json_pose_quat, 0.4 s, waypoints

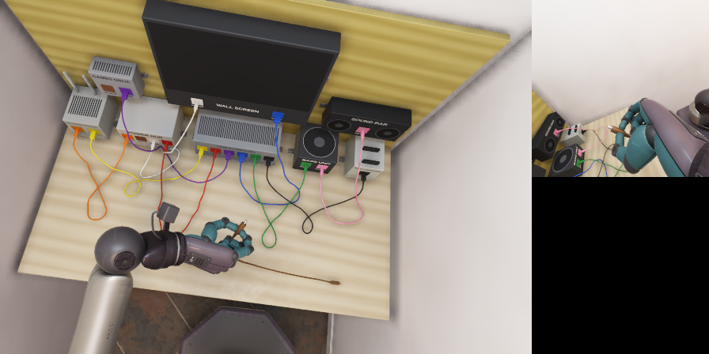R 440 76 446, 65 -45 -61, -56 -83 1, 0, tips 18 36 106, 19 56 108, 7 45 62, -10 43 55, -22 42 50. Base. Camera 313 88 1158, 33 -7 -94, 11 -99 11
{"arm": {"position": [0.440, 0.076, 0.446], "rotation": [0.133, 0.858, -0.262, 0.422], "gripper": 0.000, "thumb": [0.018, 0.036, 0.106], "index": [0.019, 0.056, 0.108], "middle": [0.007, 0.045, 0.062], "ring": [-0.010, 0.043, 0.055], "little": [-0.022, 0.042, 0.050]}, "base": [0.000, 0.000, 0.000]}

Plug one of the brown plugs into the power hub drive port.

{"arm": {"position": [0.450, 0.178, 0.459], "rotation": [0.106, 0.864, -0.206, 0.446], "thumb": [0.020, 0.050, 0.098], "index": [0.022, 0.042, 0.099], "middle": [0.007, 0.045, 0.061], "ring": [-0.011, 0.042, 0.056], "little": [-0.021, 0.042, 0.051]}, "base": [0.000, 0.001, 0.000]}
